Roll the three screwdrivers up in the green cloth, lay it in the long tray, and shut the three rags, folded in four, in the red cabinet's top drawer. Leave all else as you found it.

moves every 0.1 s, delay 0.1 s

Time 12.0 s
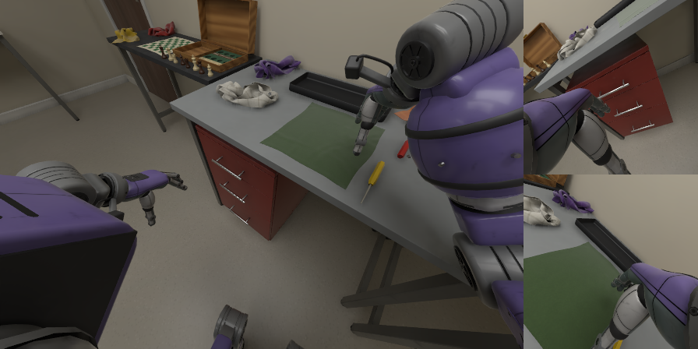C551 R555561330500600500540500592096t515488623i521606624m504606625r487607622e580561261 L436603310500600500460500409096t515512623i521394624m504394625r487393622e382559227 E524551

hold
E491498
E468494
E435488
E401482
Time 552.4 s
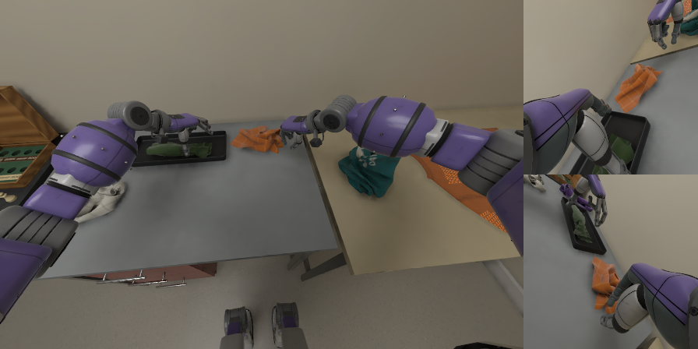C555 R524612362499599514424491564007t515531624i515562625m506544575r490540566e595551289 L444609363508599511443514419096t515512623i524396625m506394625r490460566e405572268 E495555

L507501505499494500500t500489501i500507500m500508500
L511502508499492500500t500485501i500511500m500513500
L512502509499490501500t500487500i500509499m500513500
L513503510499489501500t500488500i500510500m500513501
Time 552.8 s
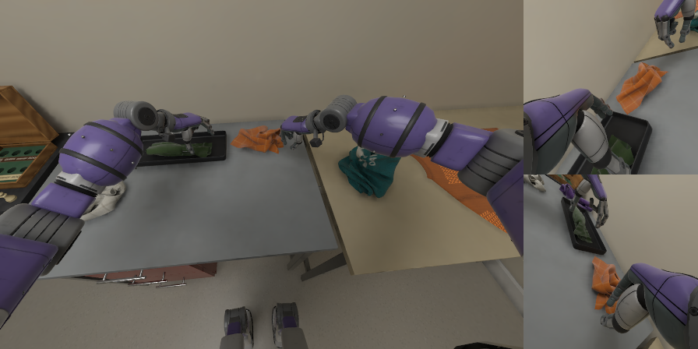C555 R524612362499599514424491564007t515531624i515562625m506544575r490540566e595551289 L446609365507599511449513415082t515501624i523404626m506402625r490460566e408572270 E495555

L513503510499489501500t500487500i500512500m500512500
L513504509499489501500t500485500i500512500m500512500
L513504509499489501500t500488500i500511500m500512500
L512505509499489501500t500491500i500512500m500512500
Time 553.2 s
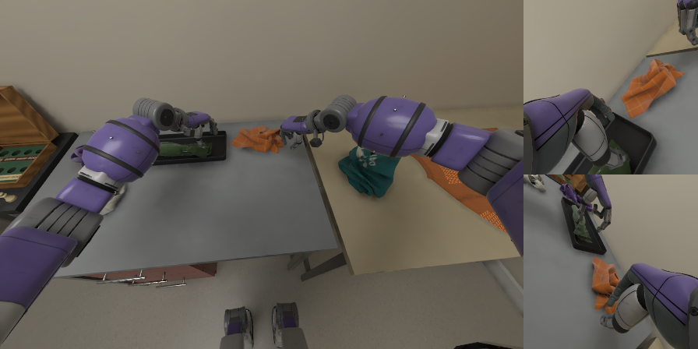C555 R524612362499599514424491564007t515531624i515562625m506544575r490540566e595551289 L452611369505599510463511408050t515484625i523419625m506418625r490460566e414574273 E495555

L512505510499489500500t500502500i500502500m501502500
L512505509499489500500t500496499i500503499m500502499r500500499
L512505509499489501500t500499500i500503500m500502500r500501500
L512506509499489501500t500496500m500505500r500500501
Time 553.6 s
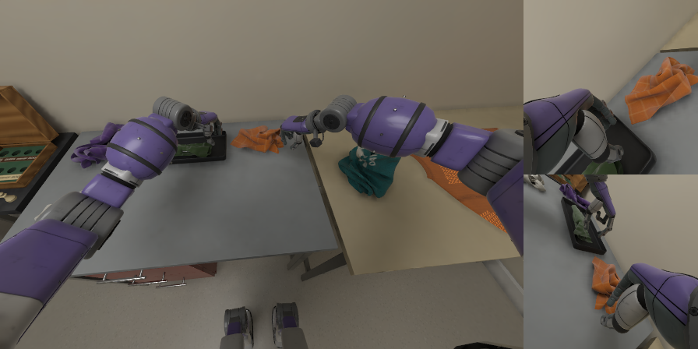C555 R524612362499599514424491564007t515531624i515562625m506544575r490540566e595551289 L457613373503600509479509403036t515478624i523427625m506426625r490460566e421575277 E495555

L511506509499489501500i500504500r500500501
L511506509499490501500t500497500i500501500m500501500r500499500
L511506509498491500500t500492498i500504499m500503499r500500498
L511506509498491500500t500499500i500501500m500501500r500500499
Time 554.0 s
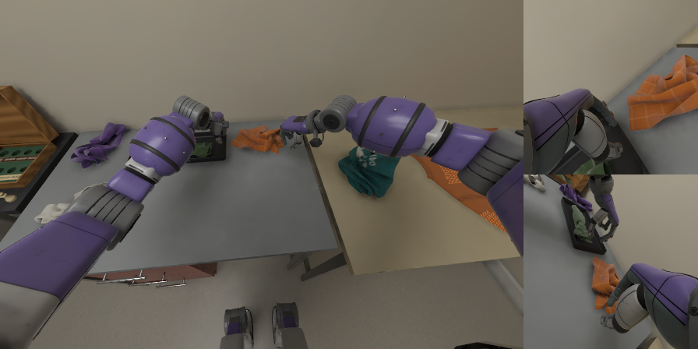C555 R524612362499599514424491564007t515531624i515562625m506544575r490540566e595551289 L461616377500600507494507400028t515474624i523431625m506431625r490460566e429576281 E495555

L511507508499491500500t500496499i500503499m500503499r500500499
L511508508499491500500t500504501i500500501m500500501r500500501
L511509509499491500500
L510509509498491500500
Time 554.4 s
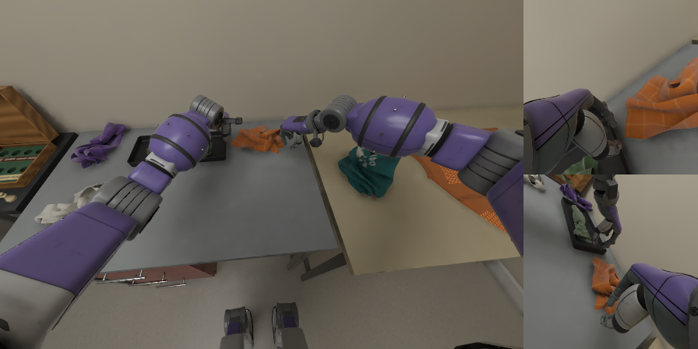C555 R524612362499599514424491564007t515531624i515562625m506544575r490540566e595551289 L466619380500600504508504400021t515470624i523434625m506433625r490460565e438574284 E495555

L510510508498491500500
L510509509499491500500
L510510508499492500500
L508508506499493500500
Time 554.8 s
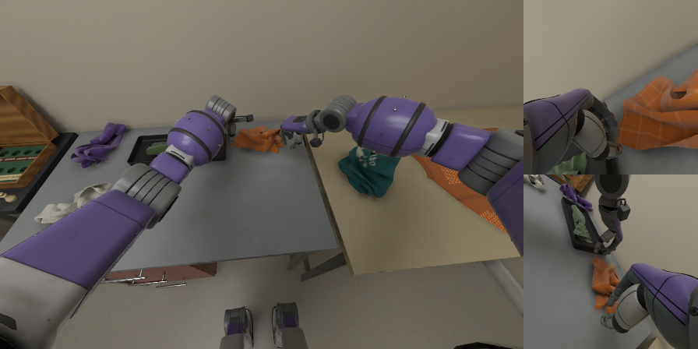C555 R524612362499599514424491564007t515531624i515562625m506544575r490540566e595551289 L470623384500600501521501402026t515474624i524433626m506433626r490460566e448570289 E495555

L506506504499495500500
hold
L501500501500499501500
hold
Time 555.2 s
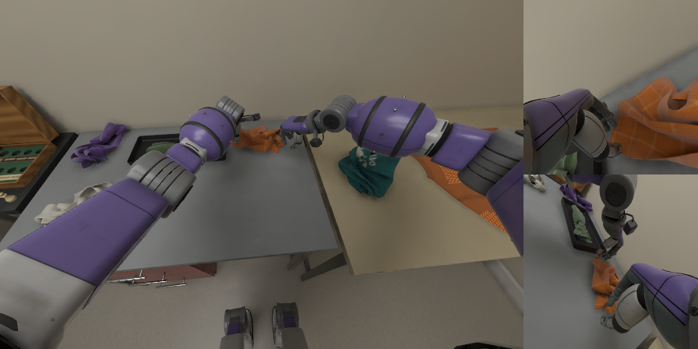C555 R524612362499599514424491564007t515531624i515562625m506544575r490540566e595551289 L473625386501600500528500404026t515474624i524433626m506433626r490460566e454566291 E495555

L500500500500500500500
hold
hold
hold
L500503500e498497502
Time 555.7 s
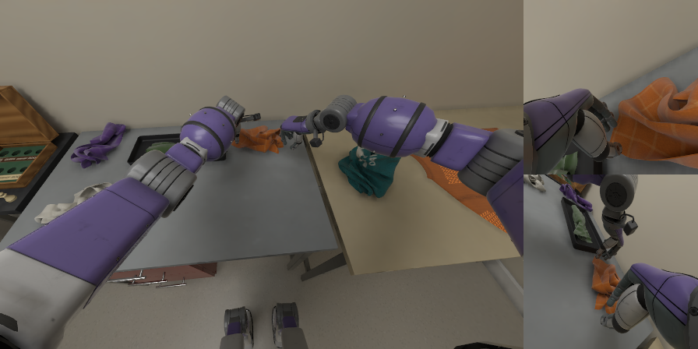C555 R524612362499599514424491564007t515531624i515562625m506544575r490540566e595551289 L473625386500600500528500404026t515474624i524433626m506433626r490460566e455566291 E495555

L500505500e498496502
L499507501e501496502
L500509500e503497502
L501510500
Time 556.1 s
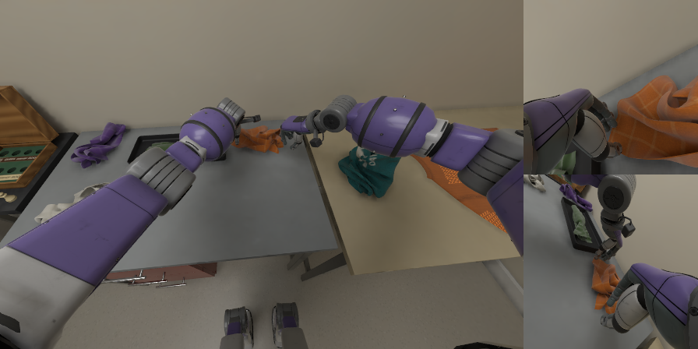C555 R524612362499599514424491564007t515531624i515562625m506544575r490540566e595551289 L473627386500600500529500404026t515474624i524433626m506433626r490460566e454564292 E495555

L500509500
L500507500
L500506500
hold
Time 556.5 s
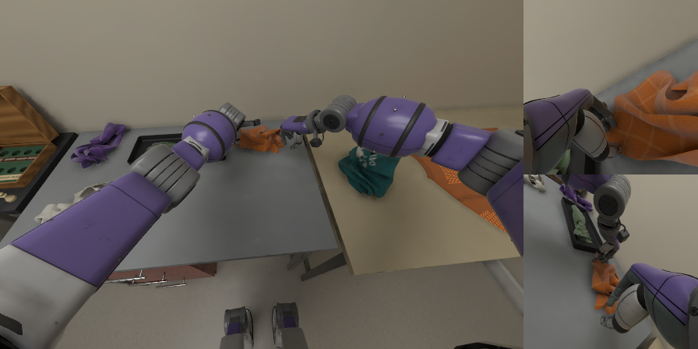C555 R524612362499599514424491564007t515531624i515562625m506544575r490540566e595551289 L473631386500600500528500404025t515474624i523433626m506433626r490460566e457563293 E495555

Li501498500
hold
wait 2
Lt500495500i500504500m500505500
hold
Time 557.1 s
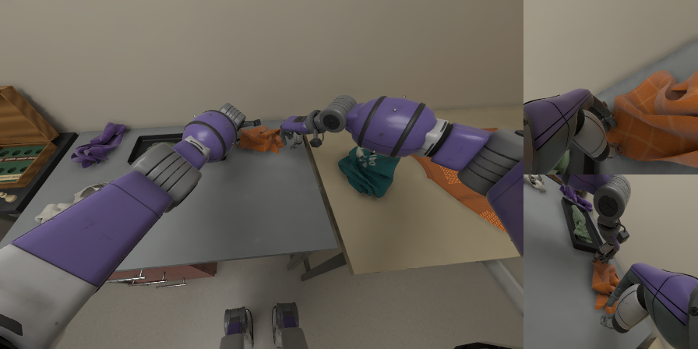C555 R524612362499599514424491564007t515531624i515562625m506544575r490540566e595551289 L473631386500600500528500404025t515474624i524434625m506433625r490460566e457563293 E495555

Lt500495500i500505500m500505500
Lt500495500i500505500m500505500
Lt500495500i500505500m500505500
Lt500495500i500505500m500505500
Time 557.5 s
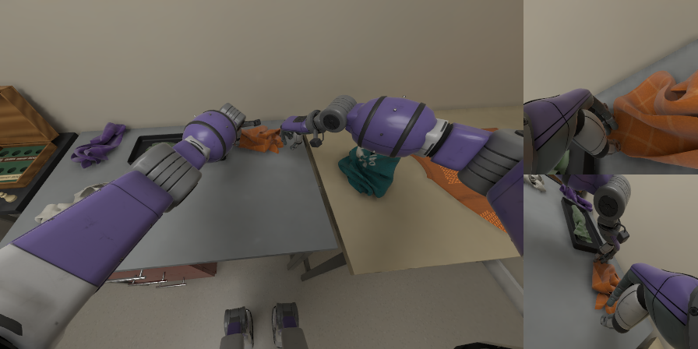C555 R524612362499599514424491564007t515531624i515562625m506544575r490540566e595551289 L473631386500600500528500404013t515468625i524440625m506440625r490460566e457563293 E495555

Lt500495500i500505500m500505500
Lt500494500i500505500m500505500
Lt500494500i500505500m500505500
Lt500493500i500505500m500505500
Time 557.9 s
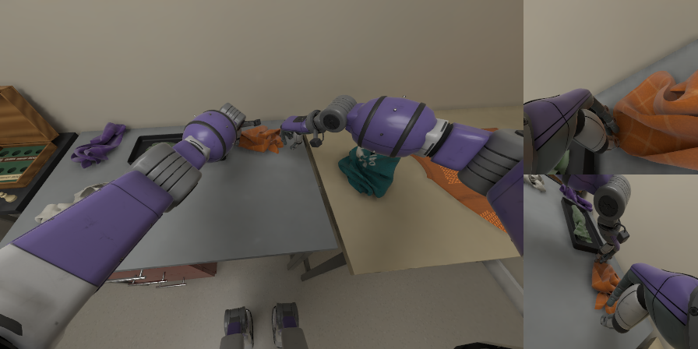C555 R524612362499599514424491564007t515531624i515562625m506544575r490540566e595551289 L473631386500600500528500404002t515463625i524446626m506446625r490460566e457563293 E495555

Lt500492500i500505500m500505500
Lt500492499i500505499m500505500
Lt501492498i499503499m500502499
Lt502483495i497508497m499507497r500500498
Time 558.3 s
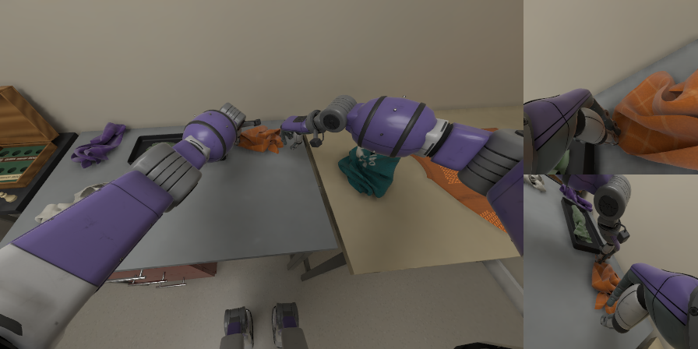C555 R524612362499599514424491564007t515531624i515562625m506544575r490540566e595551289 L473631386500600500528500404000t515459626i524451625m506452626r490460566e457563293 E495555

Lt503475491i496511496m499511495r500500497
Lt503473489i496512495m499512494r500500497
Lr500500497
Lr500500497
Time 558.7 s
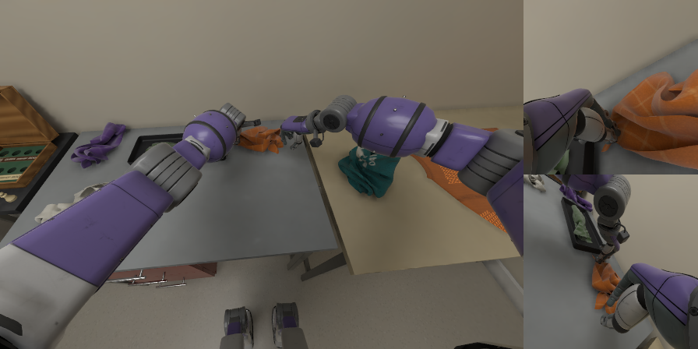C555 R524612362499599514424491564007t515531624i515562625m506544575r490540566e595551289 L473631386500600500528500404000t514455625i524452625m504454625r490460563e457563293 E495555

Lr500500497
Lr500500497
Lr500499497
Lr500499497
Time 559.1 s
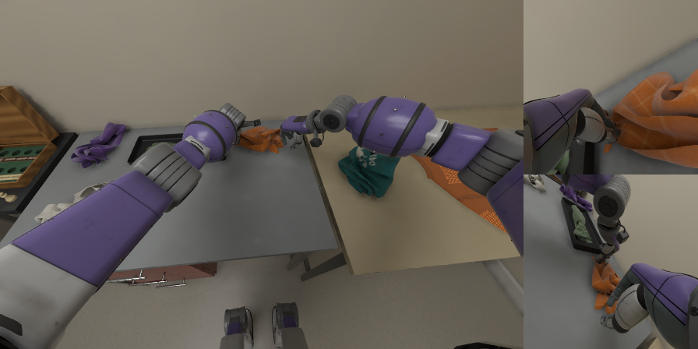C555 R524611362499599514424491564007t515531624i515562625m506544575r490540566e595551289 L473631386500600500528500404000t515454625i524451625m505454625r490460559e457563293 E495555

L499501499
L500498499r500499499e492500500
L501493499r500499499e487500501
L501488498r500499499e486500500
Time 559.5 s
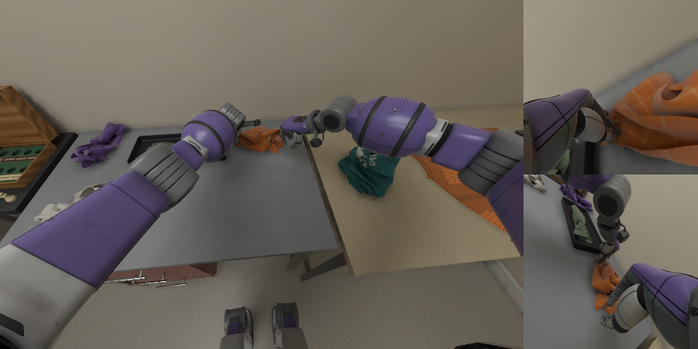C555 R524612362499599514424491564007t515531624i515562625m506544575r490540566e595551289 L473630385500600500528500404000t515454625i524451625m505455625r490458557e456563293 E495555

L502486497r500499499
L502485497
L502487497
L502486498t500503500i500498500m502495501r500501503
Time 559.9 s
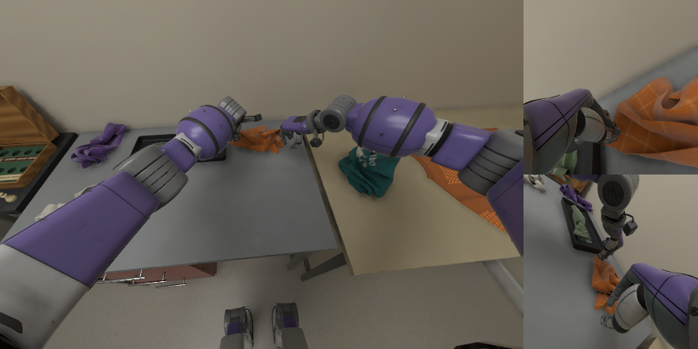C555 R524612362499599514424491564007t515531624i515562625m506544575r490540566e595551289 L474625385500600500528500404000t515454625i524451625m505455625r490457555e451564293 E495555

L502487498r500502506
L501490499r500502507
L500494499t499497498i499503499m500500499r500501505
Lt500498498i499502499m499499500r500500502
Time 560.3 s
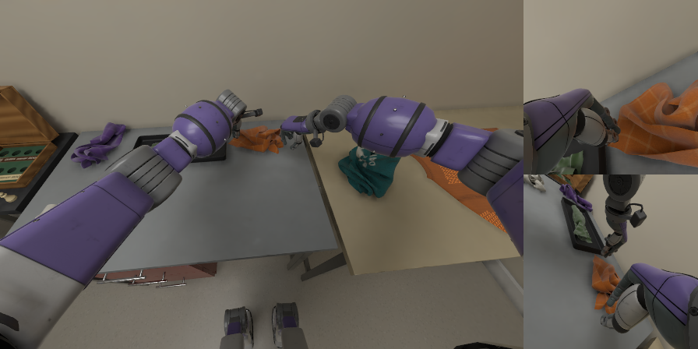C555 R524612362499599514424491564007t515531624i515562625m506544575r490540566e595551289 L474620384500600500528500404000t516456625i524448626m506452625r490459562e448564293 E495555

L500499500
L500500500i499503499
Lt500497499r500500499
R501496499499502500500t500495500i500506500 L498495499500501500500t500501500i500499500m500495501
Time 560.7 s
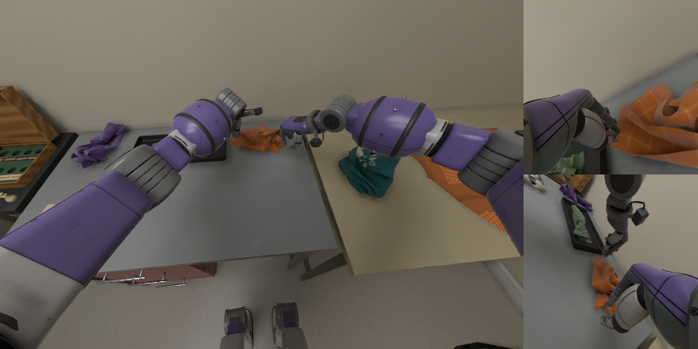C555 R524612362499599514424491564007t515531624i515562625m506544575r490540566e595551289 L474619384500600500528500404000t516456623i524449625m505452624r490459563e447564293 E495555

R502490498497504500500t500492500i500509500 L494485497500503500500t500516502i502488502m500487502r500500501
R505483495494507500500 L489475494500504500500t500532502i503471502m500468503r500501503
R508479491492510500500 L483468491500506500500t500534500i501471500m500468501r500501503
R511479488492511500500 L479469489500507500500i498482498m500480499
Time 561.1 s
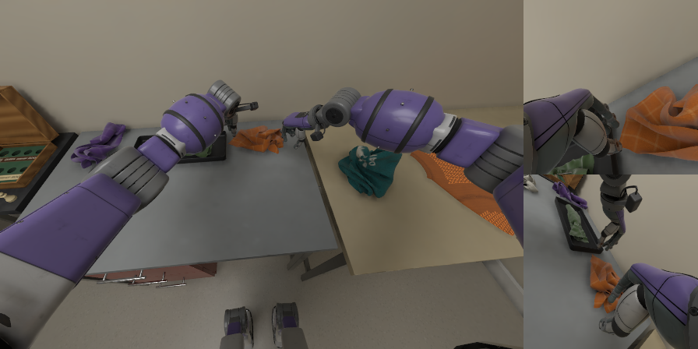C555 R525607360500600508429495570018t515524624i515570625m506544575r490540566e596549289 L471611382500600500524500403034t516478626i527429628m505429627r490460565e442564292 E495555

R514481484494511500500 L476472487500506500500i497489498m501489498r500500501e464496493
R517483480496510500500 L474477485499505500500
R519486476498508500500 L472480485499505500500t499501500m501498499
R523487470499507500500 L468482483499505500500i500499500
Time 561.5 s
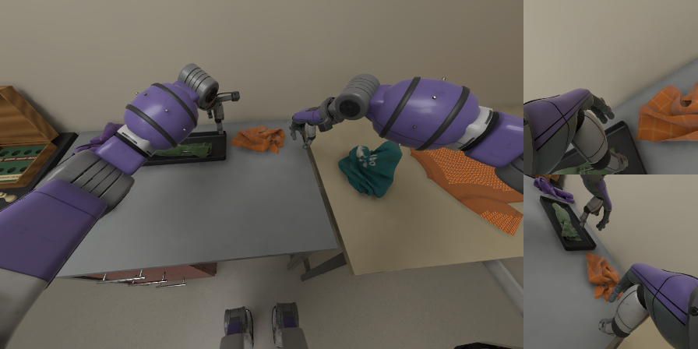C555 R532599352500600500441500581019t515523624i515571625m506544575r490540566e602545285 L461600376500600501516501401065t516494624i524413626m506413625r490460566e427563289 E495555

R526490466500507500500 L467486482499505500500
R526492468500506500500 L469490483500504500500
R521495473499505500500 L475494486500503500500
R514498482499503500500 L483498491
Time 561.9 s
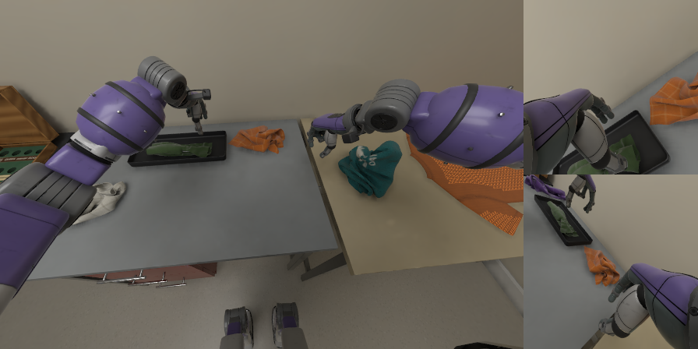C555 R542594339500600501449499586019t515523624i515571625m506544575r490540566e613541273 L448594369500600501509501400065t515494624i524413626m506413625r490460566e413562282 E495555

R506500492 L493500496
L498500500
hold
hold
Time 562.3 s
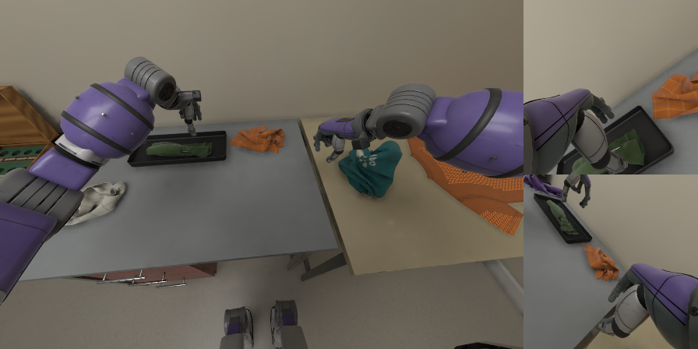C555 R545594335500600500450500587019t515523624i515571625m506544575r490540566e616539268 L444594367500600500508500400065t515494624i524413626m506413625r490460566e409562279 E495555

R500500500 B500502500
B500507500
B500513500
B501519500
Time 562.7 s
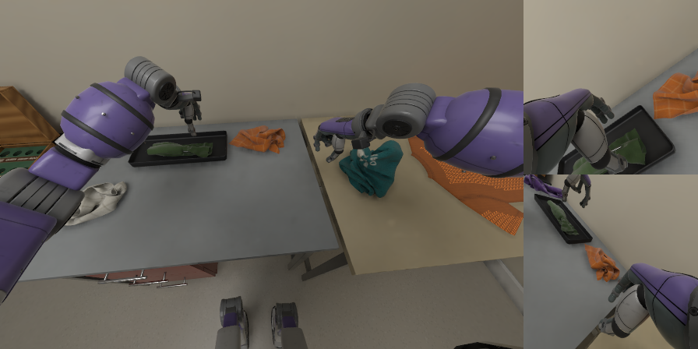C555 R544594335500600500450500587019t515523624i515571625m506544575r490540566e616539268 L444594368499600500508500400065t515494624i524413626m506413625r490460566e409562279 E495555

B501525499
B501530499
B501533499
B501535499
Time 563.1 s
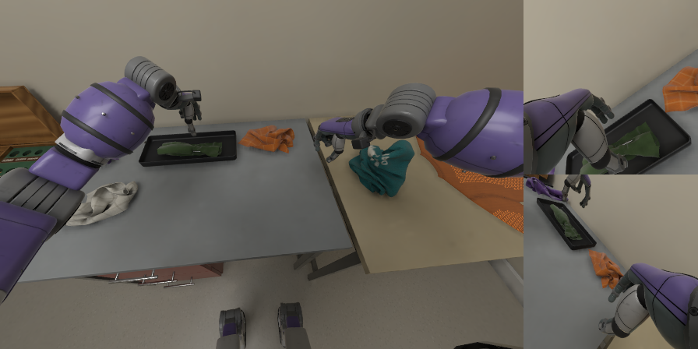C555 R545594335500600500450500587019t515523624i515571625m506544575r490540566e617539268 L444594368499600500508500400065t515494624i524413626m506413625r490460566e411562279 E495555

B501534499
B501533500
B501531500
B501526500
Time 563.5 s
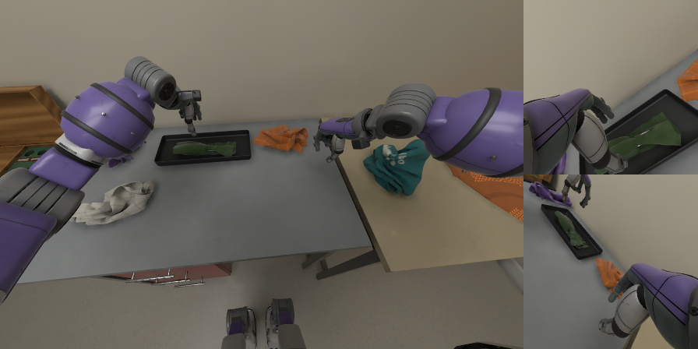C555 R545594335500600500450500587019t515523624i515571625m506544575r490540566e618539268 L444594368500600500508500400065t515494624i524413626m506413625r490460566e411562279 E495555

B501521499
B500515499
B500508500
hold
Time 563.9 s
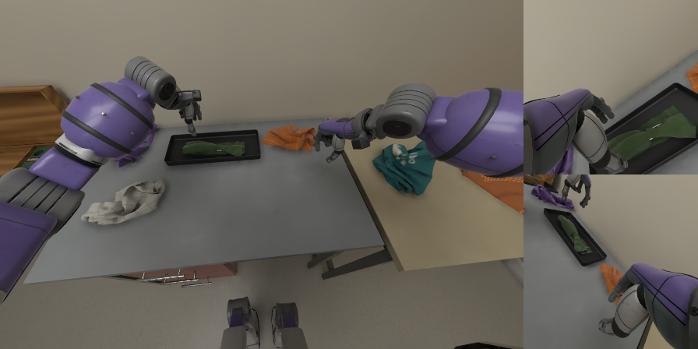C555 R545594335500600500450500587019t515523624i515571625m506544575r490540566e617539268 L445594368500600500508500400065t515494624i524413626m506413625r490460566e410562279 E495555

hold
hold
hold
hold
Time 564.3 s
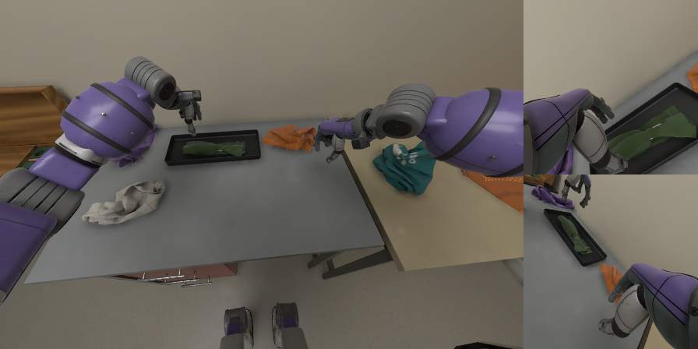C555 R545594335500600500450500587019t515523624i515571625m506544575r490540566e616539268 L444594368500600500508500400065t515494624i524413626m506413625r490460566e409562279 E495555

hold
Lt500502501i500498501m500499501r500500501
Lt500507501i499492501m499494501r500502513
Lt500513500i498489500m499487501r498490539
Lt500515498i497485498m498484500r497453553
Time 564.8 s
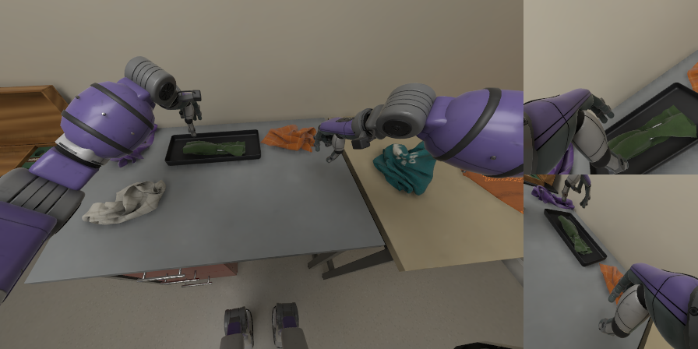C555 R545594335500600500450500587019t515523624i515571625m506544575r490540566e616539268 L444594368500600500508500400071t515497625i524409627m506411626r490461570e409562279 E495555

Lt500511498m498487499r496436538
Lr500454515
Lr501479499
Lr501489498
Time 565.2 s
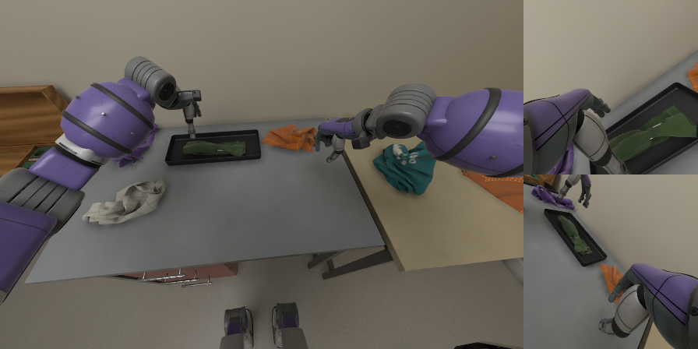C555 R545594335500600500450500587019t515523624i515571625m506544575r490540566e616539268 L444594368500600500508500400096t515512623i521395624m504394625r487404624e409562279 E495555

hold
hold
hold
hold
hold
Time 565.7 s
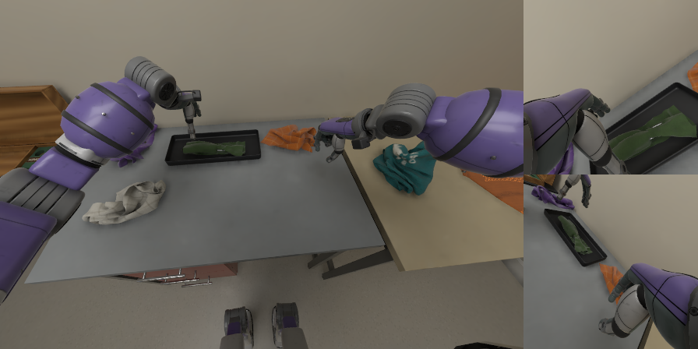C555 R545594335500600500450500587019t515523624i515571625m506544575r490540566e616539268 L444594368500600500508500400096t515512623i521394624m504394625r488393622e409562279 E495555

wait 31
L500504503t500493501i500507501m500503500r500503500
L500509507t500487501i500512501m500509500r500509500
L500514510t500485501i500514501m500513500r500512500
L500516511t500489500i500511500m500512500r500511500
L500517510i500505500m500506500r500510500
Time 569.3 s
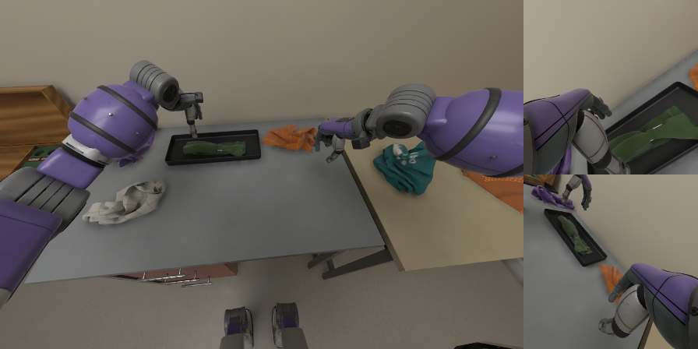C555 R545594335500600500450500587019t515523624i515571625m506544575r490540566e616539268 L444597370500600500508500400080t515500624i521407625m504403625r488402622e411563280 E495555

L500518509t500497500i500503500m500505500r500505500
L500518508m500504500r500504500
L501518506
L500518505
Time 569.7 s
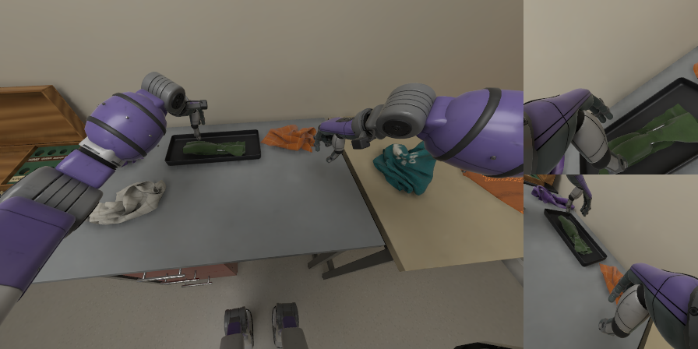C555 R545594335500600500450500587019t515523624i515571625m506544575r490540566e616539268 L445605374500600500508500400067t515494624i521413625m504411625r488411622e415565282 E495555

L500519503500500499500
L501520502
L500519502
L500520502
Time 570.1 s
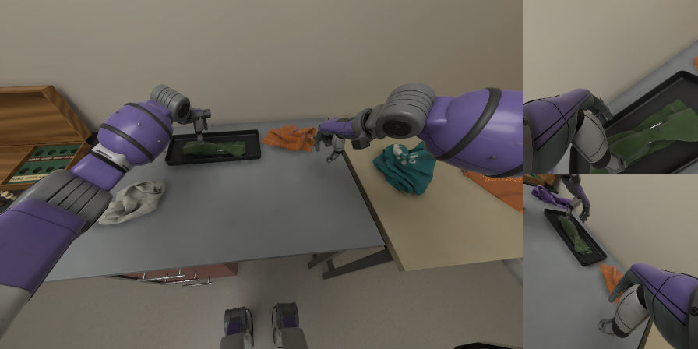C555 R545594335500600500450500587019t515523624i515571625m506544575r490540566e616539268 L445613376501600500508500400066t515494624i521413625m504412625r488412622e418567282 E495555

L501521501
L501520501
L500518500
L500517500
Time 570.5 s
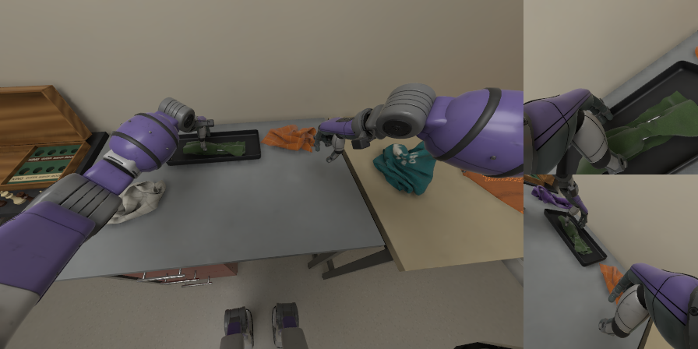C555 R545594335500600500450500587019t515523624i515571625m506544575r490540566e616539268 L445622376500600500508500400066t515494624i521413625m504412625r488412622e421570281 E495555

L500518500
L500515500
L500510500
L500504500
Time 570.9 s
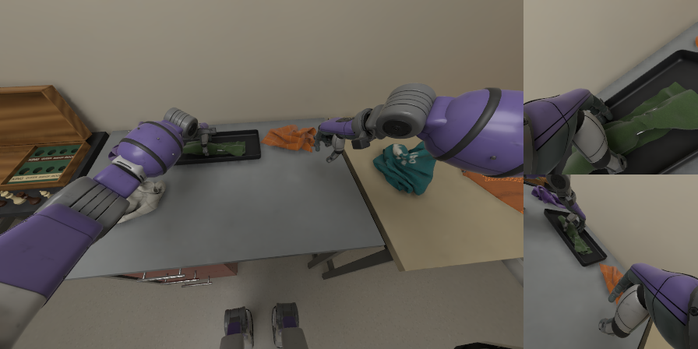C555 R545594335500600500450500587019t515523624i515571625m506544575r490540566e616539268 L445629376501600500508500400066t515494624i521413625m504412625r488412622e423571281 E495555

hold
hold
hold
Lt500495500i500504500m500504500r500504500
Lm500505500r500505500
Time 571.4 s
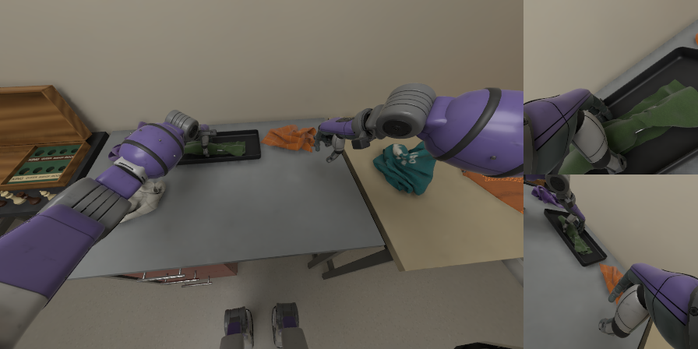C555 R545594335500600500450500587019t515523624i515571625m506544575r490540566e616539268 L445630376500600500508500400066t515494624i521413625m504412625r488412622e423572281 E495555

Lt500495500i500504500m500505500r500505500
Lt500495500i500505500m500505500r500505500
Lm500505500r500505500
Lt500496500i500505500m500505500r500505500
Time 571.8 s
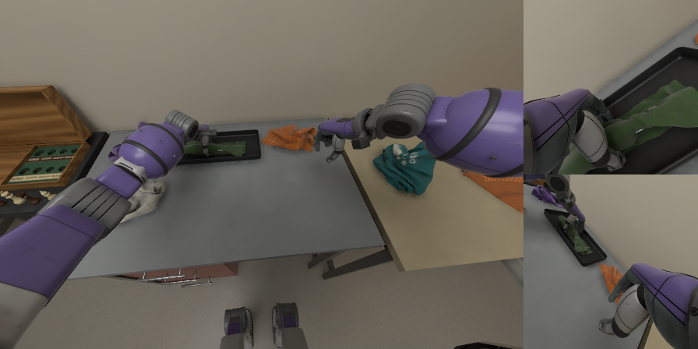C555 R545594335500600500450500587019t515523624i515571625m506544575r490540566e616539268 L445630376500600500508500400054t515488624i521418626m504418625r488418622e423572281 E495555

Lt500496500i501505500m500505500r500505500
Lt500496500i501505500m500505500r500505500
Lt500496500i500505500m500505500r500505500
Lt500496500i500505500m500505500r500505500
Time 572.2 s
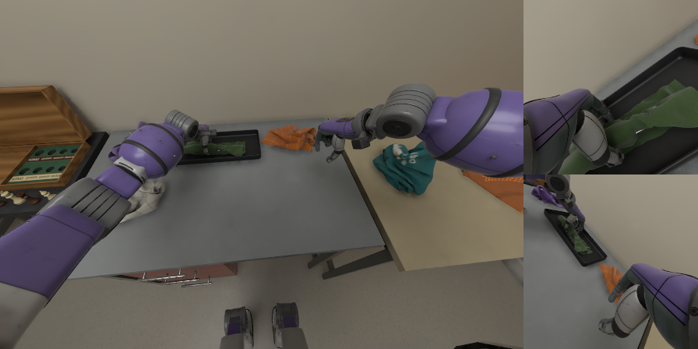C555 R545594335500600500450500587019t515523624i515571625m506544575r490540566e616539268 L445630376500600500508500400043t515483624i521425626m504425625r488425622e423572281 E495555

Lt500496500i500506500m500505500r500505500
Lt500496500i500506500m500505500r500506500
Lt500495500i500506500m500505500r500506500
Lt500495500i500506500m500505500r500506500
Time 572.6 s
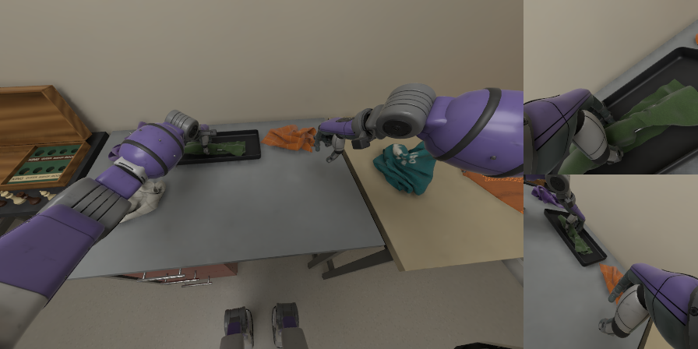C555 R545594335500600500450500587019t515523624i515571625m506544575r490540566e616539268 L445630376500600500508500400034t515480625i521431626m504431625r488431622e423572281 E495555

Lt500494500i500506500m500505500r500506500
L500501500t500494500i500507500m500505500r500506499
Lt500493500i500507500m500505500r500506499
Lt500493499i500508499m500505500r500506500
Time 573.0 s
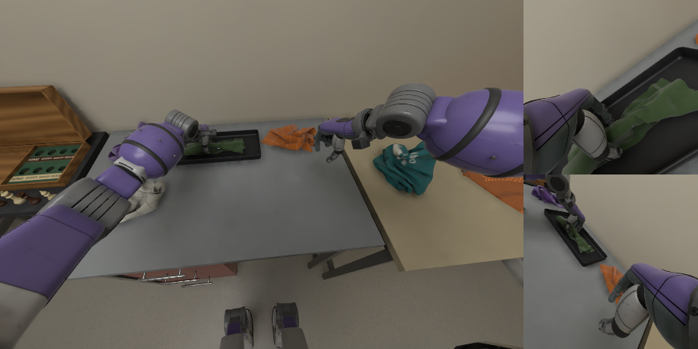C555 R545594335500600500450500587019t515523624i515571625m506544575r490540566e616539268 L445630376500600500508500400023t515476625i521438626m504437625r488438622e423572281 E495555

Lt500492499i500509499m500505500r500505500
Lt500494499i500508499m500505500r500505500
Lt500497499i499503499m500506499r500506500
Lm500506499r500506500
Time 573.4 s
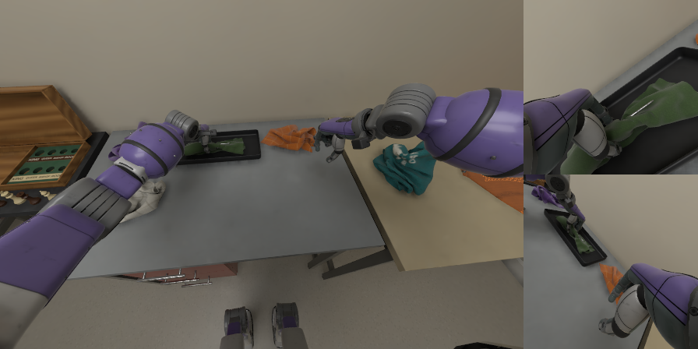C555 R545594335500600500450500587019t515523624i515571625m506544575r490540566e616539268 L445630376500600500508500400016t515474625i522443627m504442626r488444622e423572281 E495555

Lm500507499r500506499
Lr500506499
hold
Lt500490498i500505498m500502498r500502500
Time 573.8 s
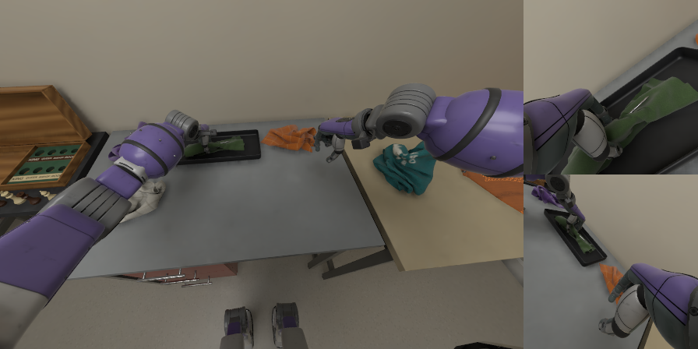C555 R545594335500600500450500587019t515523624i515571625m506544575r490540566e616539268 L445630376500600500508500400015t515475625i521444626m504446626r487450622e423572281 E495555

Lt500486497i500507498m501503498
Lt500482496i500509497m501504498
hold
hold
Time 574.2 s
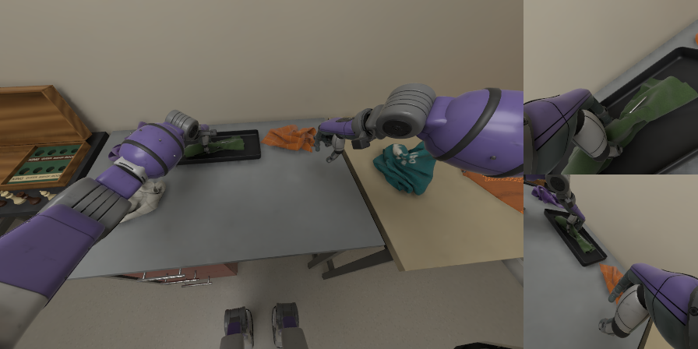C555 R545594335500600500450500587019t515523624i515571625m506544575r490540566e616539268 L445630376500600500508500400014t516475625i521444626m504446626r487451622e423572281 E495555

hold
Lm500505498
hold
hold
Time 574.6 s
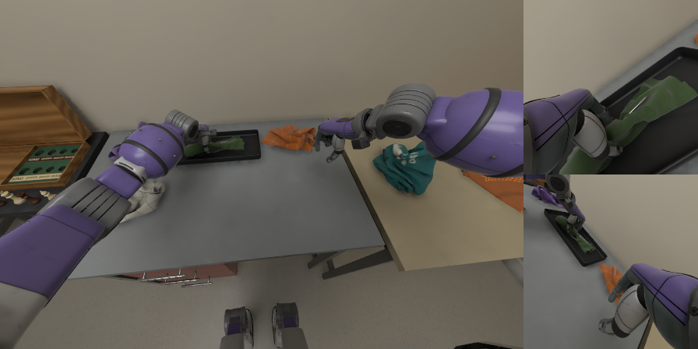C555 R545594335500600500450500587019t515523624i515571625m506544575r490540566e616539268 L445630376500600500508500400014t516474625i521444626m504446626r487451622e423572281 E495555

hold
hold
L500496500
L500490500
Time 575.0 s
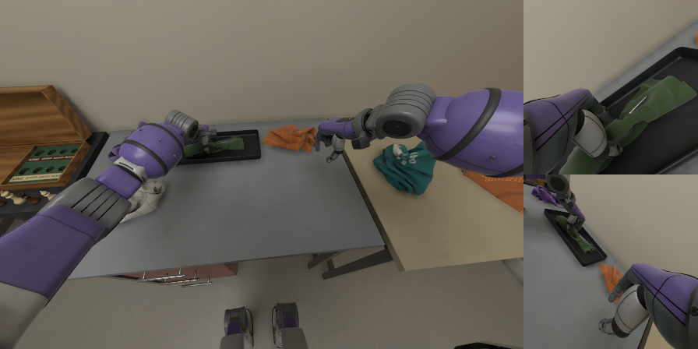C555 R545594335500600500450500587019t515523624i515571625m506544575r490540566e616539268 L445630376500600500508500400014t516474625i521444626m504446626r487451622e423572281 E495555

L500483500
L500478499e490492501
L500475498m500506497r500502499
L502475495i499510497
